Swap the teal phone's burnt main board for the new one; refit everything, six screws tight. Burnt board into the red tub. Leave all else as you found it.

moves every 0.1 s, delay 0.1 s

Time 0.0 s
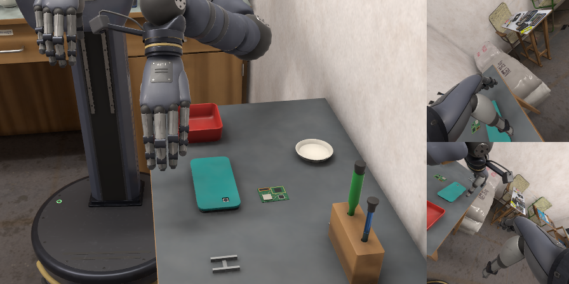C534 R439607492500600500502500400096t515488623i521606624m504606625r487607622l472604602e358561504 L480626440500600500498500600096t515512623i521394624m504394625r487393622l472396602e522616521

hold
L499497513
L499493532
L499490545
L499489549
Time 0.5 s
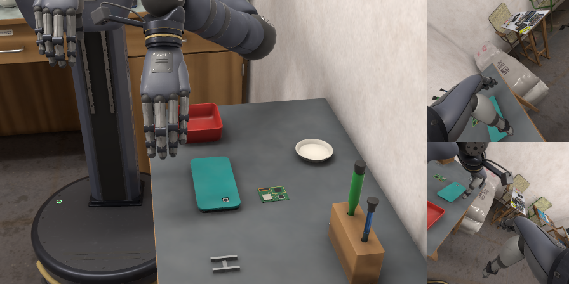C534 R439607492500600500502500400096t515488623i521606624m504606625r487607622l472604602e358561504 L480625449500600500498500600096t515512623i521394624m504394625r487393622l472396602e525617524

L498490549
L498490548e517497516
L498489548e524484518
L498489548e529472520
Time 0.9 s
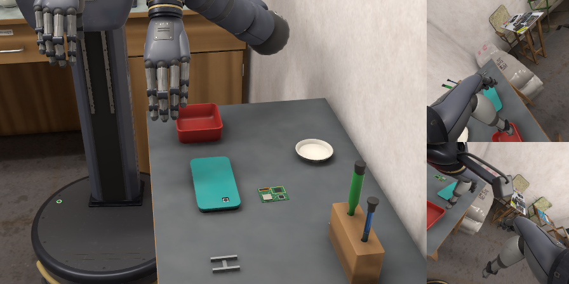C534 R439607492500600500502500400096t515488623i521606624m504606625r487607622l472604602e358561504 L479620472500600499498501600096t515512623i521394624m504394625r487393622l472396602e536616533

L499492536e523475516
L500497517
hold
hold
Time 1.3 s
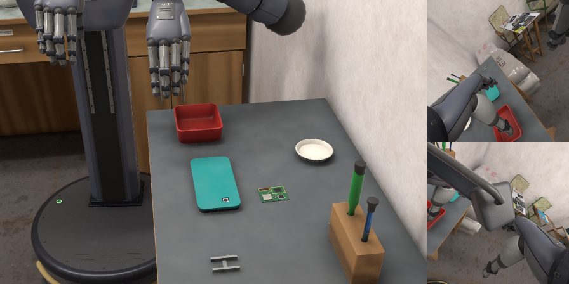C534 R439607492500600500502500400096t515488623i521606624m504606625r487607622l472604602e358561504 L479618482500600499498501600096t515512623i521394624m504394625r487393622l472396602e542609538

hold
hold
L500499501
L499499501
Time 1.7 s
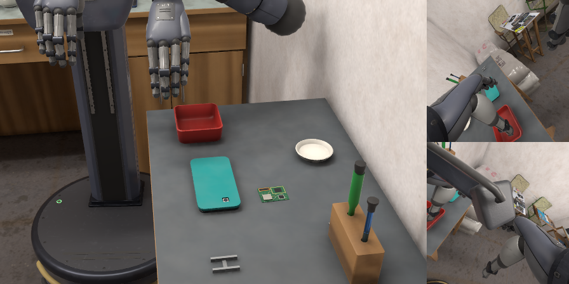C534 R439607492500600500502500400096t515488623i521606624m504606625r487607622l472604602e358561504 L479618481500600500498500600096t515512623i521394624m504394625r487393622l472396602e542609538

hold
L500499500
hold
hold
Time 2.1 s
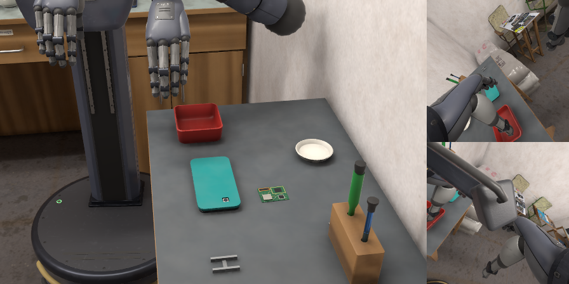C534 R439607492500600500502500400096t515488623i521606624m504606625r487607622l472604602e358561504 L479617481500600500498500600096t515512623i521394624m504394625r487393622l472396602e542609537

hold
R500497500 L500498500
R500493500e500493500 L500494500e500493500
R500489501e500488500 L499489500e500488500
R499485501e500484500 L499485501e500484501
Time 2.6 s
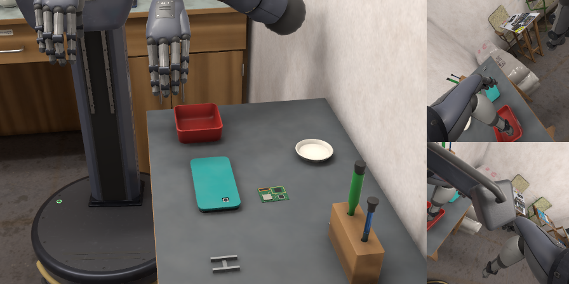C534 R439606492500600500502500400096t515488623i521606624m504606625r487607622l472604602e358560504 L479616481500600500498500600096t515512623i521394624m504394625r487393622l472396602e542608537

R499482501e500482500 L500481501e500481501
R500478500e500479500 L500477500e500478500
R500474500e500477501 L500474500e499477498
R500474500e500476501 L500474500e499478497
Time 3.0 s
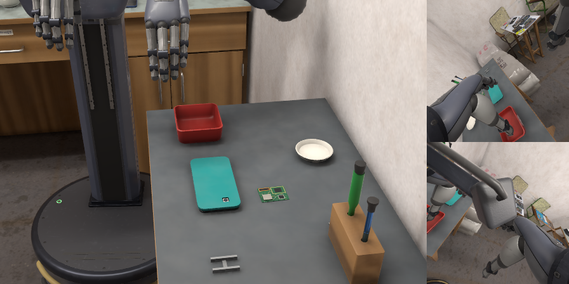C534 R439596492500600500502500400096t515488623i521606624m504606625r487607622l472604602e358549504 L479606481500600500498500600096t515512623i521394624m504394625r487393622l472396602e541597537

R500477500e500478501 L500477500e499479499
R500479500e500480500 L499480500e500479500
R500480500e500480500 L500480500e500480500
R500481500e500481500 L500480500e500481501
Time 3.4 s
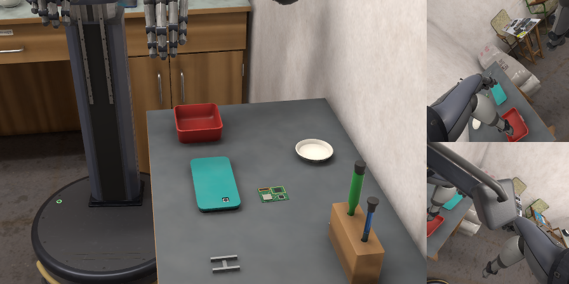C534 R439586492500600500502500400096t515488623i521606624m504606625r487607622l472604602e358540504 L479597481500600500498500600096t515512623i521394624m504394625r487393622l472396602e541588537

R500480500e500480500 L500480501e500480500
R500481501e500481500 L500482501e501481501
R499482501e500482500 L500482500e500482501
R500480500e500480500 L500480500e500480500
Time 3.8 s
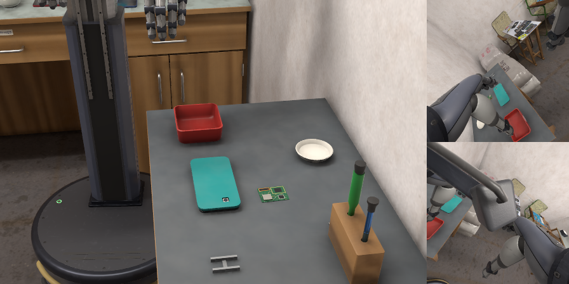C534 R439579492500600500502500400096t515488623i521606624m504606625r487607622l472604602e358534504 L479589482500600500498500600096t515512623i521394624m504394625r487393622l472396602e541582537

R500479499e500479500 L499479500e500479500
R500479500e500479500 L499479500e500479500
R499480501e500479500 L500479500e500479500
R499480501e500480500 L500480500e500480501
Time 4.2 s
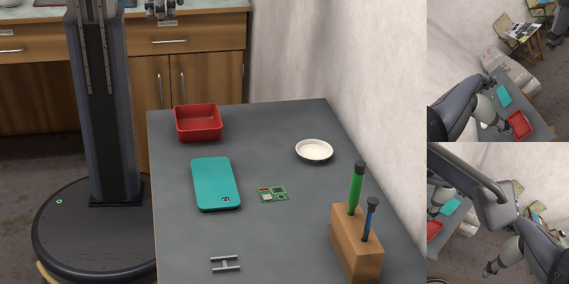C534 R439570492500600500502500400096t515488623i521606624m504606625r487607622l472604602e358525504 L479580481500600500498500600096t515512623i521394624m504394625r487393622l472396602e541573537

R500479500e500479500 L500479500e500479501
R500478500e500478500 L500478500e500478500
R500478500e500478500 L500478500e500478500
R500478500e500478500 L500479501e500478500
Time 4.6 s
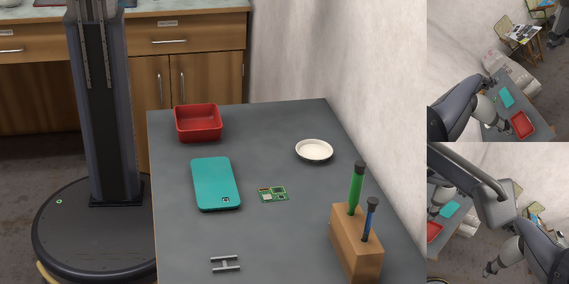C534 R439561492500600500502500400096t515488623i521606624m504606625r487607622l472604602e358516504 L479571481500600500498500600096t515512623i521394624m504394625r487393622l472396602e541564537

R500479500e500479500 L500479501e500479500
R500480500e500480500 L500480500e500480500
R500479500e500480500 L500479500e500480499
R500480500e500481500 L499480500e500480500
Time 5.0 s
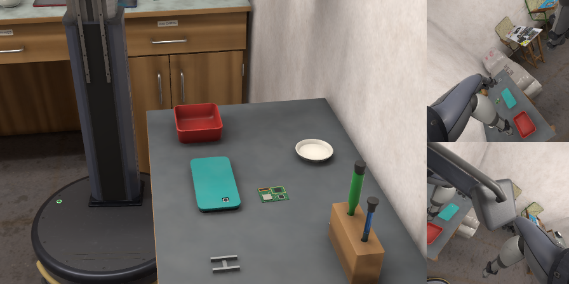C534 R439552492500600500502500400096t515488623i521606624m504606625r487607622l472604602e358507504 L479562481500600500498500600096t515512623i521394624m504394625r487393622l472396602e541555537

R500481500e500480500 L499480500e500480500
R500481501e500480500 L500480500e500480500
R499481501e500481500 L500481500e500481501
R500481500e500481499 L500481500e500481501
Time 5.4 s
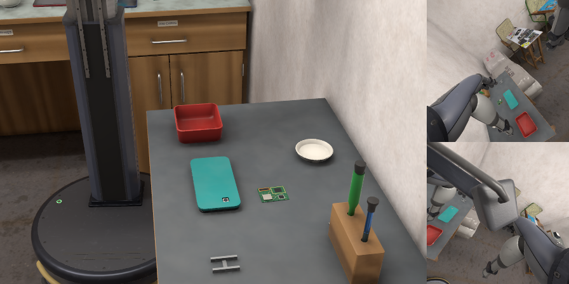C534 R439543492500600500502500400096t515488623i521606624m504606625r487607622l472604602e358498504 L479554481500600500498500600096t515512623i521394624m504394625r487393622l472396602e541546537

R500483500e500481499 L500483500e501480502
R500487500e500484499 L500487501e501483503
R500491500e500489500 L500491501e501489502
R500495500
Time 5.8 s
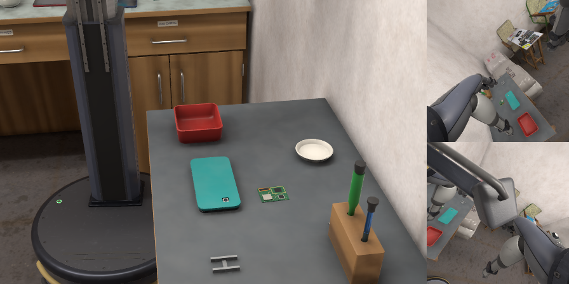C534 R439536492500600500502500400096t515488623i521606624m504606625r487607622l472604602e358490504 L479547481500600500498500600096t515512623i521394624m504394625r487393622l472396602e542538537

hold
hold
hold
hold
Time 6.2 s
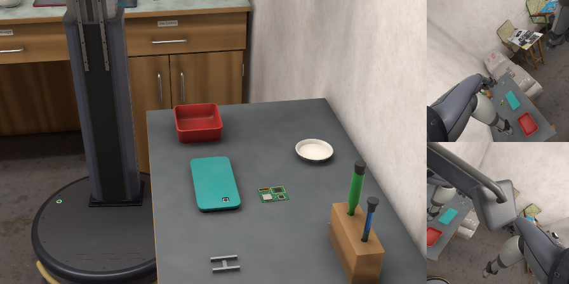C534 R439535492500600500502500400096t515488623i521606624m504606625r487607622l472604602e358489504 L479546481500600500498500600096t515512623i521394624m504394625r487393622l472396602e542537538

hold
B500500495
B500500482
L499499499 B500500464
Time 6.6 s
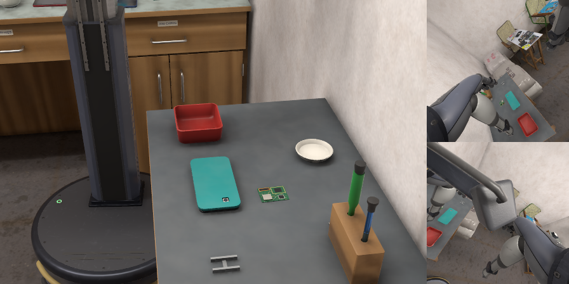C534 R437535492500600500500500400096t515488623i521606624m504606625r487607622l472604602e356489505 L477546481500600500500500600096t515512623i521394624m504394625r487393622l472396602e540537535

R497500499 L497499499 B500500448
R495500499 B500500438
B500500433
R498499501 L498499500 B500500433
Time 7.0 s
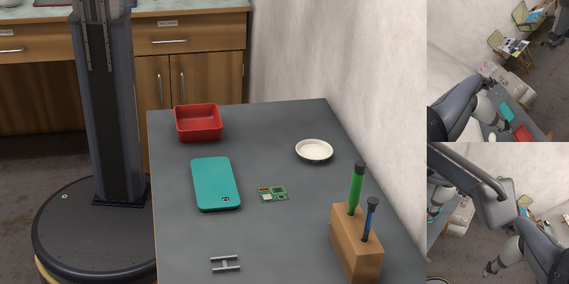C534 R417535490500600500483500402096t515488623i521606624m504606625r487607622l472604602e340489518 L455546472500600500517500598096t515512623i521394624m504394625r487393622l472396602e527537515

L500499501 B500500439
B500500450
L502500501 B500500466
B500500483
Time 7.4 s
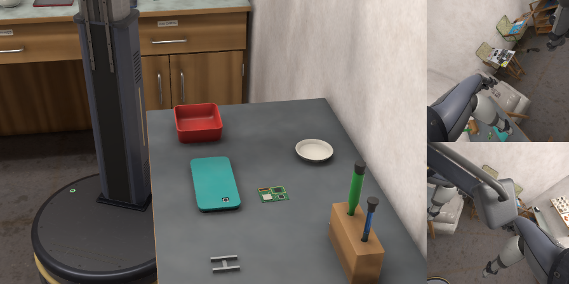C534 R400535492500600500468500405096t515488623i521606624m504606625r487607622l472604602e329489531 L434545469500600500532500595096t515512623i521394624m504394625r487393622l472396602e512537500

R503500500 L503500500 B505500497
B517500506
B532500510
B544501513
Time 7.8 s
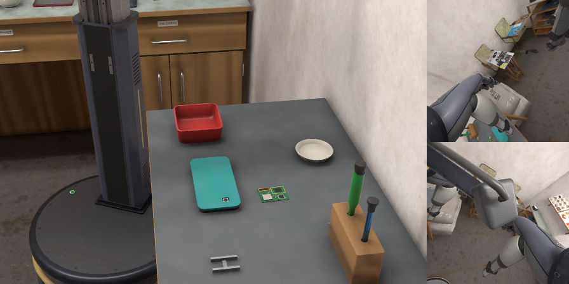C534 R400534490500600499468499405096t515488623i521606624m504606625r487607622l472604602e328489529 L434545466500600499532501595096t515512623i521394624m504394625r487393622l472396602e511537497

R496503490 B552501514
B554501514
B551500512
B542500511
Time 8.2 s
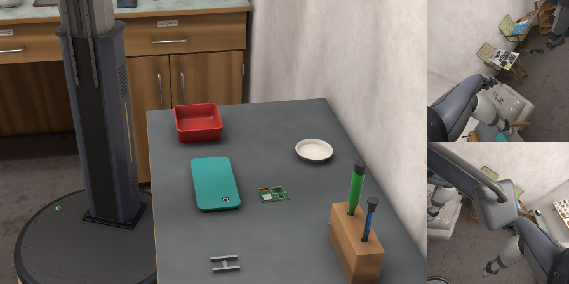C534 R396536462500600501472501404096t515488623i521606624m504606625r487607622l472604602e323489499 L432546440500600501528499596096t515512623i521394624m504394625r487393622l472396602e508537476

B530500509
B515500506
hold
B500500500
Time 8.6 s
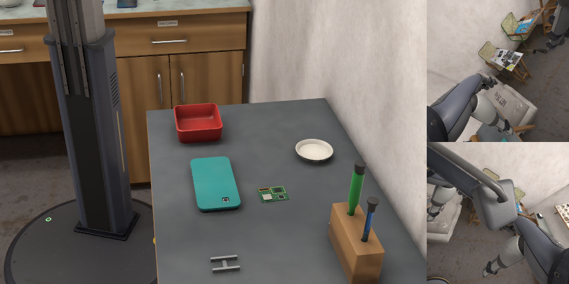C534 R396535454500600500474500404096t515488623i521606624m504606625r487607622l472604602e322489490 L432546433500600500526500596096t515512623i521394624m504394625r487393622l472396602e508537470

B501500500
B503500500
B504500500
B505500501
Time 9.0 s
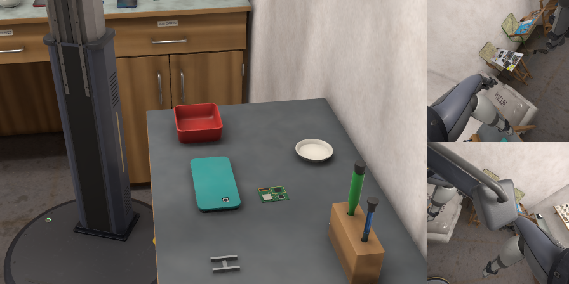C534 R396535455500600500474500403096t515488623i521606624m504606625r487607622l472604602e322489489 L432545434500600500526500597096t515512623i521394624m504394625r487393622l472396602e508537470

B506500502
B507500502
B507500502
B507500502
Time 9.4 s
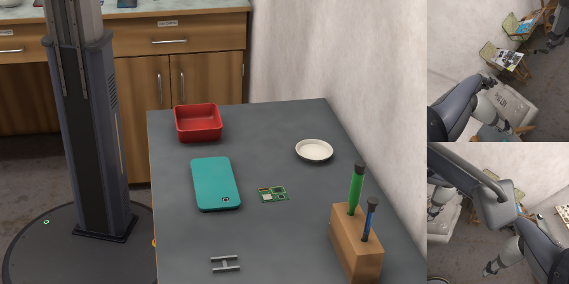C534 R396535452500600500474500403096t515488623i521606624m504606625r487607622l472604602e322489486 L432545431500600500526500597096t515512623i521394624m504394625r487393622l472396602e507537468

B508500502
B509500503
B510500503
B510500503
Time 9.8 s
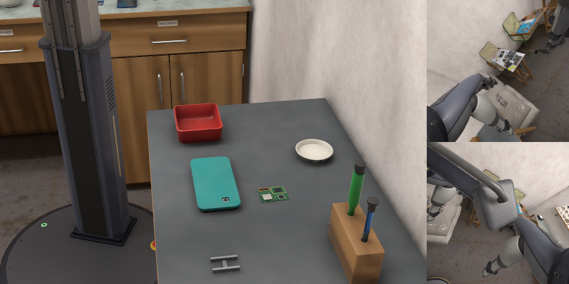C534 R396535449500600500475500403096t515488623i521606624m504606625r487607622l472604602e322489483 L432545428500600500525500597096t515512623i521394624m504394625r487393622l472396602e507537465

B511500503
B511500503
B511500503
B510500503
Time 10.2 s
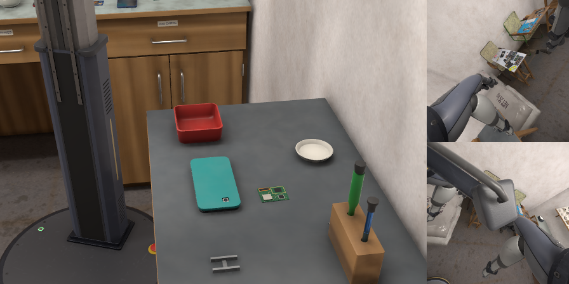C534 R396535443500600500476500403096t515488623i521606624m504606625r487607622l472604602e321489476 L432545423500600500524500597096t515512623i521394624m504394625r487393622l472396602e507537461

B511500503
B511500503
B511500503
B510500503
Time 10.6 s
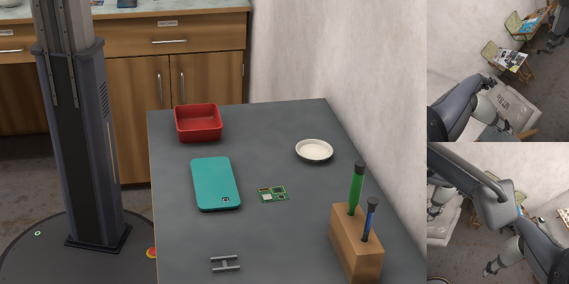C534 R396535439500600500477500403096t515488623i521606624m504606625r487607622l472604602e321489472 L432545419500600500523500597096t515512623i521394624m504394625r487393622l472396602e507537458

B510500502
B510500502
B509500502
B509500503
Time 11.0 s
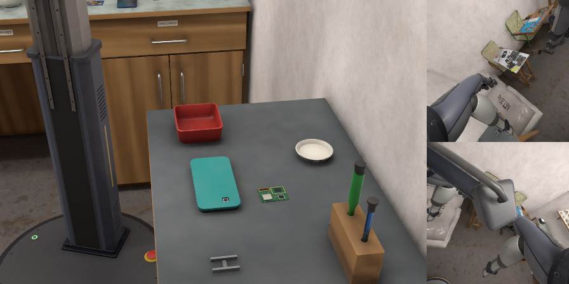C534 R395535435500600500477500403096t515488623i521606624m504606625r487607622l472604602e320489467 L432545415500600500523500597096t515512623i521394624m504394625r487393622l472396602e506537454

B508500503
B508500502
B507500501
B506500501
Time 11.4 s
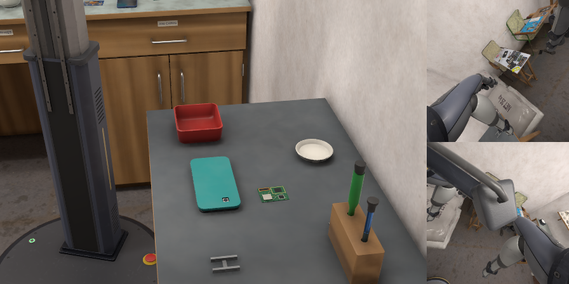C534 R395535432500600500478500402096t515488623i521606624m504606625r487607622l472604602e320489463 L432545412500600500522500598096t515512623i521394624m504394625r487393622l472396602e506537452

B505500501
L500500501 B504500501
B503500501
B502500501
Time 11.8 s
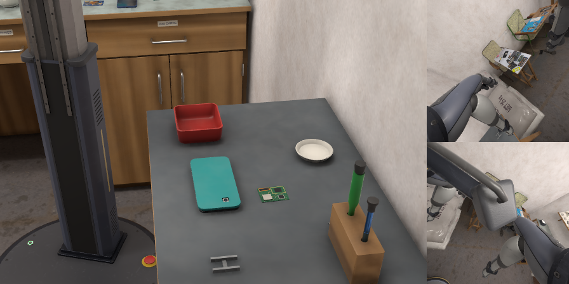C534 R395535429500600500478500402096t515488623i521606624m504606625r487607622l472604602e320489460 L432546410500600500522500598096t515512623i521394624m504394625r487393622l472396602e506537450

hold
hold
hold
hold
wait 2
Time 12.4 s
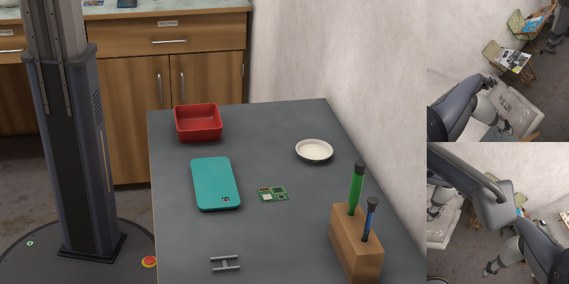C534 R395535429500600500478500402096t515488623i521606624m504606625r487607622l472604602e320489460 L432545410500600500522500598096t515512623i521394624m504394625r487393622l472396602e506537450

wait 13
B500500497
B500500494
B500500494
hold
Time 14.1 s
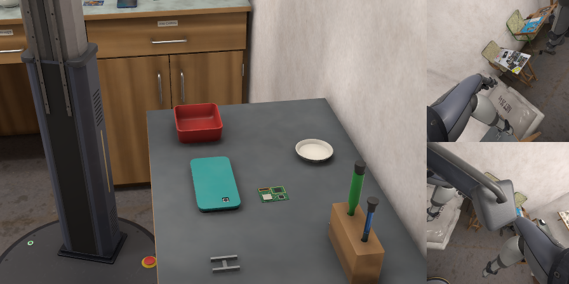C534 R394535429500600500477500403096t515488623i521606624m504606625r487607622l472604602e319489461 L431545409500600500523500597096t515512623i521394624m504394625r487393622l472396602e505537449

hold
hold
hold
hold
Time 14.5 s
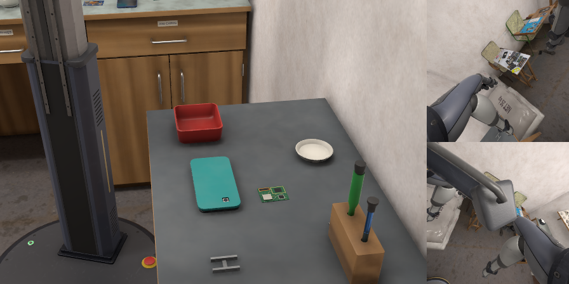C534 R394535429500600500477500403096t515488623i521606624m504606625r487607622l472604602e319489461 L430545409500600500523500597096t515512623i521394624m504394625r487393622l472396602e505537448

hold
hold
hold
hold
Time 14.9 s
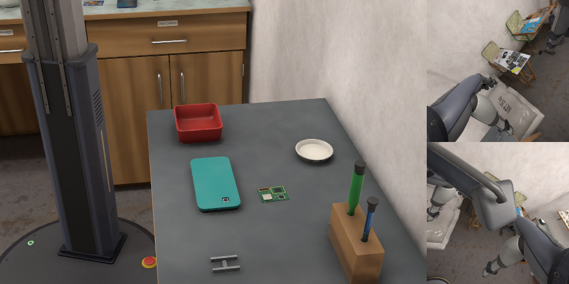C534 R394535429500600500477500403096t515488623i521606624m504606625r487607622l472604602e319489461 L430545409500600500523500597096t515512623i521394624m504394625r487393622l472396602e505537448

hold
hold
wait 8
B497500500
B486500500
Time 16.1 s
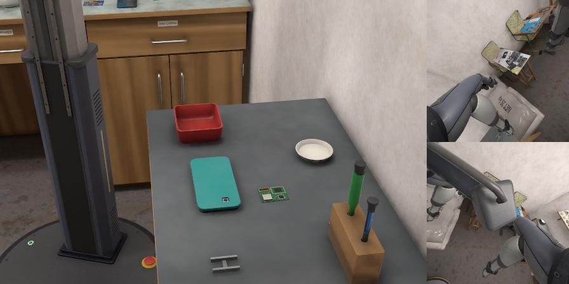C534 R394535429500600500477500403096t515488623i521606624m504606625r487607622l472604602e319489461 L431545409500600500523500597096t515512623i521394624m504394625r487393622l472396602e505537448

B471500500
B459500500
B458500500
B465500500
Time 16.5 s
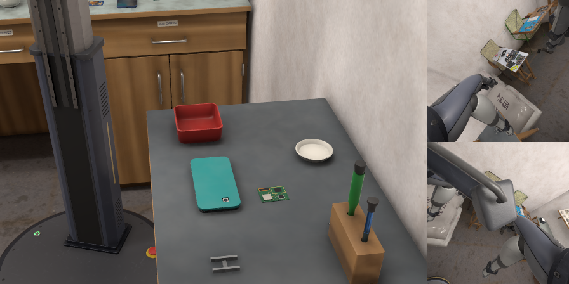C534 R397536440500600501477501403096t515488623i521606624m504606625r487607622l472604602e321489471 L433546420500600501523499597096t515512623i521394624m504394625r487393622l472396602e507537459

B481500500
B495500496
B502500485
B502500470
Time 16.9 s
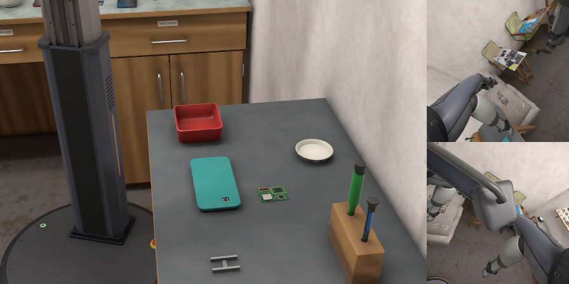C534 R397535449500600500476500403096t515488623i521606624m504606625r487607622l472604602e322489482 L434545429500600500524500597096t515512623i521394624m504394625r487393622l472396602e508537466

L497500499 B500500456
R498496510 B499500445
B499500437
R498498506 B500500430
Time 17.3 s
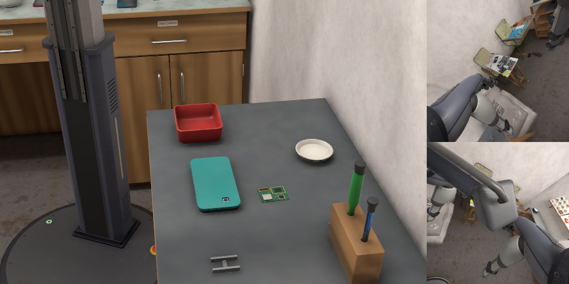C534 R383535451500600500463500407096t515488623i521606624m504606625r487607622l472604602e314489491 L416546426500600500537500593096t515512623i521394624m504394625r487393622l472396602e497537456

L498502497 B500500426
B500500425
B500500427
B500500431
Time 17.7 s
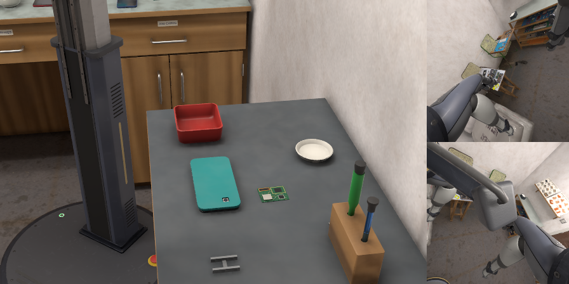C534 R357536460500600500442500419096t515488623i521606624m504606625r487607622l472604602e300489519 L383546427500600501558500581096t515512623i521394624m504394625r487393622l472396602e466537436

L501497505 B500500438
B500500448
B500500460
L502501496 B500500473
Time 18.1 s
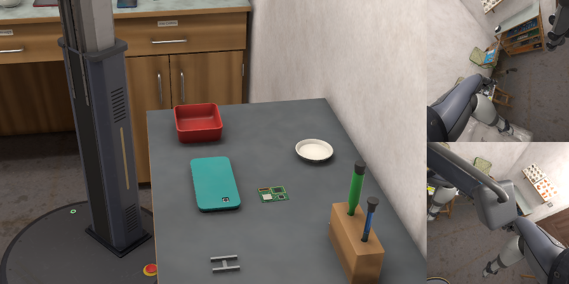C534 R343535471500600500430500428096t515488623i521606624m504606625r487607622l472604602e295489534 L363545435500600500570500572096t515512623i521394624m504394625r487393622l472396602e449537429

R502501496 L503501496 B500500487
R503500498 B502500500
B505500510
B509500518
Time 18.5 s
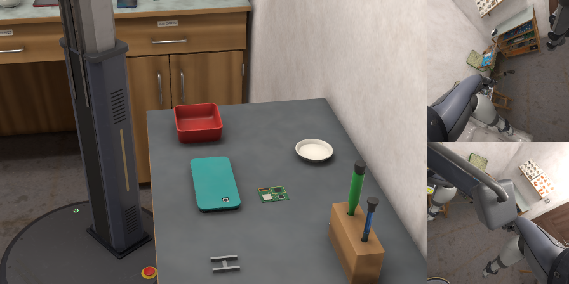C534 R340535471500600500428500431096t515488623i521606624m504606625r487607622l472604602e294489539 L360545434500600500572500569096t515512623i521394624m504394625r487393622l472396602e443537427

B513500527
R499501497 L500501498 B517501535
B521501543
B525501549
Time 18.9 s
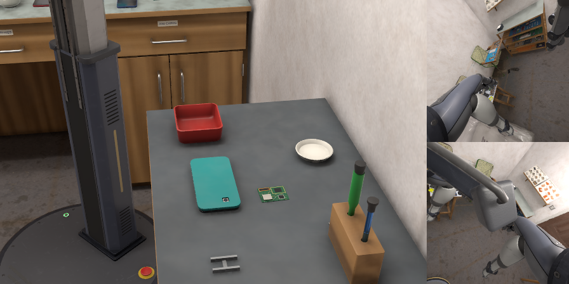C534 R344535461500600500434500424096t515488623i521606624m504606625r487607622l472604602e292489527 L367545427500600500566500576096t515512623i521394624m504394625r487393622l472396602e449537426

B528501555
L501500499 B531502562
B534502567
R501500499 B536502571
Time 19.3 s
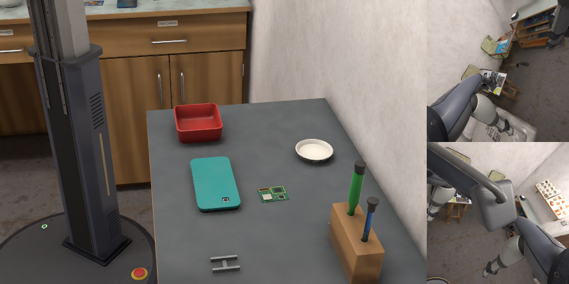C534 R353535443500600500448500414096t515488623i521606624m504606625r487607622l472604602e291489500 L382545412500600500551500586096t515512623i521394624m504394625r487393622l472396602e463537426

B538503575
B540503580
B541503581
R502500500 B542503581
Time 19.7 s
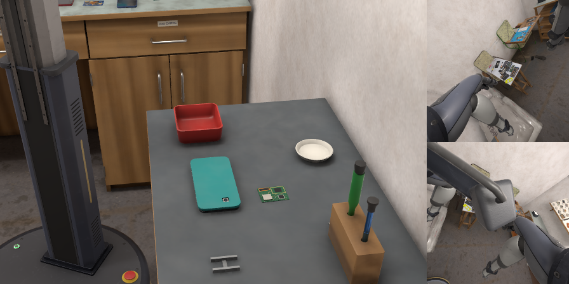C534 R374535417500600500472500404096t515488623i521606624m504606625r487607622l472604602e300489453 L409545396500600500528500596096t515512623i521394624m504394625r487393622l472396602e485537431

L501500501 B542504583
B542504583
B541504581
B540503577
